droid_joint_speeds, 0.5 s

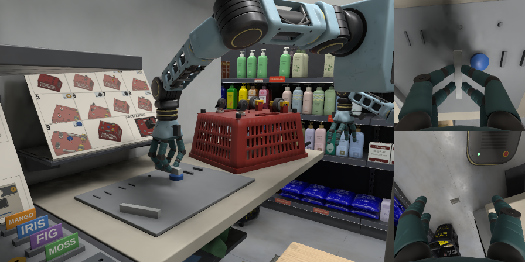R joints -11 15 7 126 18 -115 -86, 334 -301 47, 0 0 -100, 0 100 0, 112, tips 19 -66 131, 19 66 131, -19 66 131, -19 -66 131. L joints 70 97 -97 95 -90 62 -75, 337 548 65, 1 0 -100, 27 -96 0, 7, tips 19 9 130, 19 -14 130, -19 -13 130, -19 10 130. Torso joints 740. Base. Camera -402 902 303, 84 -52 -17, -52 -85 0

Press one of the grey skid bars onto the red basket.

[0.00, 0.00, 0.00, 0.00, 0.00, 0.00, 0.00, 0.00, 0.000, 0.000, 0.000, 0.000, 0.000, 0.000, 0.000, 0.000, 0.000, 0.000, 0.000, 0.000, 0.38, 0.04, 0.19, 0.79, -0.11, 0.58, 1.49, 1.00, 0.000, 0.000, 0.000, 0.000, 0.000, 0.000, 0.000, 0.000, 0.000, 0.000, 0.000, 0.000, 0.000, 0.000, 0.000, 0.000]
